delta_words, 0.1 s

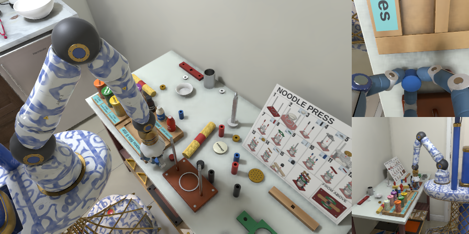R -161 846 486, 1 100 -1, 100 -1 8, 18, tips 0 -16 145, 16 9 146, -14 9 146. Base. Camera 878, -8 77 64, 99 10 0

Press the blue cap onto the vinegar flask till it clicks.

R right 1 up 38 away 28 close 15t500521487i472484480m528484480 B500500500
